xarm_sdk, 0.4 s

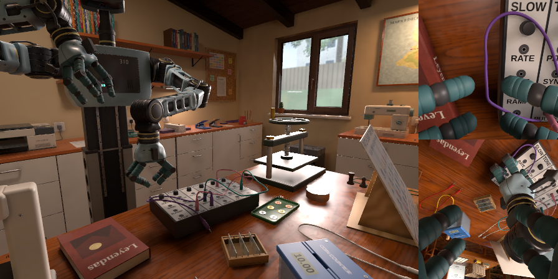R 440 -139 1146, 32 30 -90, -68 73 0, 47, tips 19 -32 131, 19 31 131, -19 32 131, -19 -32 131. L 463 -22 882, -1 1 -100, 6 100 0, 20, tips 19 18 109, 19 -18 109, -19 -17 109, -19 18 109. Base. Camera 1063 -270 1135, -78 60 -18, 61 79 -1
right.set_servo_cartesian([439.5, -139.3, 1145.9, 179.9, 26.0, -137.2])
right.set_gripper_position(360)
right.move_thumb(18.6, -32.2, 131.0)
right.move_index(18.6, 31.3, 130.8)
right.move_middle(-18.6, 31.8, 130.9)
right.move_ring(-18.6, -31.8, 131.0)
left.set_servo_cartesian([463.4, -21.6, 882.1, 179.7, -0.5, 176.4])
left.set_gripper_position(150)
left.move_thumb(18.6, 17.7, 109.2)
left.move_index(18.6, -18.3, 109.0)
left.move_middle(-18.6, -17.5, 108.7)
left.move_ring(-18.6, 17.8, 108.8)
base.move(0.0, 0.0, 0.0)

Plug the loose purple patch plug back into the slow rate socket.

right.set_servo_cartesian([439.0, -138.9, 1146.1, 180.0, 26.0, -137.2])
right.move_thumb(18.6, -32.5, 131.1)
right.move_index(18.6, 31.7, 130.9)
right.move_middle(-18.6, 32.8, 131.1)
right.move_ring(-18.6, -32.6, 131.1)
left.set_servo_cartesian([465.8, -24.5, 822.4, 179.8, 0.1, 179.4])
left.set_gripper_position(153)
left.move_thumb(18.6, 17.8, 109.3)
left.move_index(18.6, -18.5, 109.1)
left.move_middle(-18.6, -17.7, 108.8)
left.move_ring(-18.6, 18.0, 108.9)
base.move(-0.2, -0.1, 0.0)
